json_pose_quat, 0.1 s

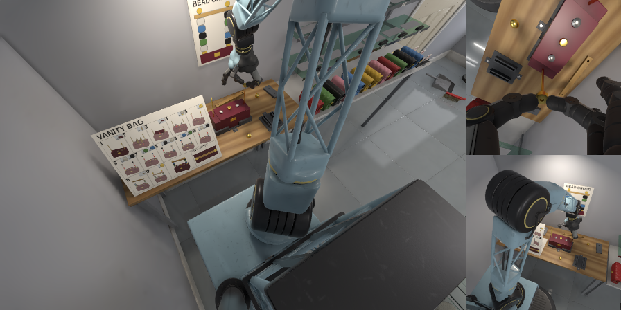R 601 -231 215, 8 -15 -99, 87 50 0, 11, tips 0 -20 159, 30 94 176, 0 14 161, -30 95 176. Camera -1 170 799, 44 -25 -86, -49 -87 0
{"arm": {"position": [0.601, -0.231, 0.215], "rotation": [0.073, 0.498, 0.863, -0.042], "gripper": 0.011, "thumb": [0.000, -0.020, 0.159], "index": [0.030, 0.094, 0.176], "middle": [0.000, 0.014, 0.161], "ring": [-0.030, 0.095, 0.176]}}

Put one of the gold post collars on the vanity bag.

{"arm": {"position": [0.601, -0.231, 0.198], "gripper": 0.000, "thumb": [0.000, -0.005, 0.149], "middle": [0.000, -0.010, 0.145], "ring": [-0.030, 0.095, 0.177]}}
